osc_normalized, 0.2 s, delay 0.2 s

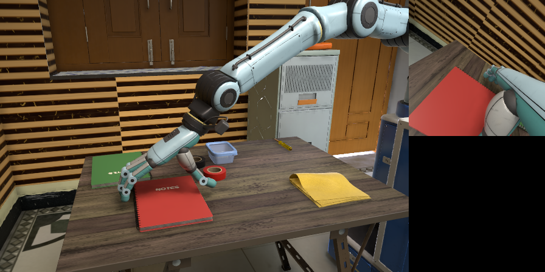R 40 969 567, 0 -2 -100, 0 100 -2, 114, tips 18 -43 126, 25 154 125, 4 155 126, -15 155 122, -36 149 99. Camera -599 1057 911, 92 -25 -30, -26 -97 -1

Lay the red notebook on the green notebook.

[-0.002, 0.007, -0.035, 0.000, 0.000, 0.000, -1.00, 0.000, 0.000, 0.000, 0.000, 0.000, 0.000, 0.000, 0.000, 0.000, 0.000, 0.000, 0.000, 0.000, 0.000, 0.000]
